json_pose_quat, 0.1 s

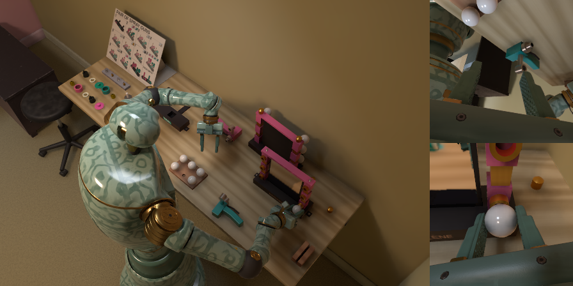R 615 -215 57, 86 22 -45, 37 -89 27, 38. L 369 151 190, -32 -55 -77, 86 -51 1, 52. Base. Camera 25 -815 1641, 21 55 -81, 91 -40 -3
{"right": {"position": [0.615, -0.215, 0.057], "rotation": [0.016, 0.819, 0.239, 0.522], "gripper": 0.038}, "left": {"position": [0.369, 0.151, 0.190], "rotation": [0.169, 0.819, 0.465, -0.291], "gripper": 0.052}, "base": [0.000, 0.000, 0.000]}

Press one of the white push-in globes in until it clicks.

{"right": {"position": [0.615, -0.214, 0.058], "rotation": [0.015, 0.818, 0.239, 0.524], "gripper": 0.028}, "left": {"position": [0.325, 0.179, 0.167], "rotation": [0.142, 0.855, 0.388, -0.314]}}
